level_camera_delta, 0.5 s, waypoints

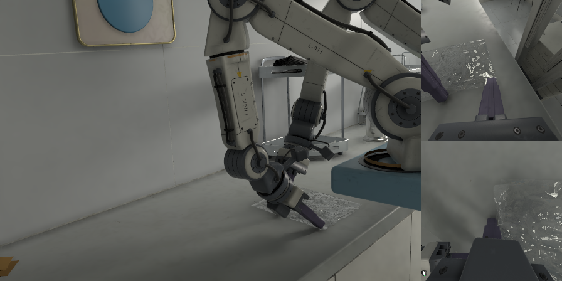R 135 362 912, -37 86 -34, 64 50 58, 0. L 204 363 826, 62 69 37, 51 1 -86, 0. Camera 379, -1 20 98, 100 7 0

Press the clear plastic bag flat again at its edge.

R500465500501501500500 L496466499498501500500
